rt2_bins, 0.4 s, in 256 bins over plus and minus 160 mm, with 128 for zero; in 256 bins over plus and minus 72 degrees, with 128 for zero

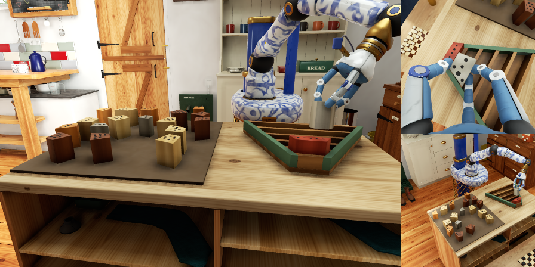R 633 135 154, 21 -60 -77, -97 0 -26, 28, tips 0 -40 147, 10 8 148, -11 8 148. Base. Camera 1318 -64 285, -94 -17 -30, -17 98 -2

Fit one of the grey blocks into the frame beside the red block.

0 128 128 128 128 128 128 231 128 128 128 128 128 128 128 128 128 128 137 128
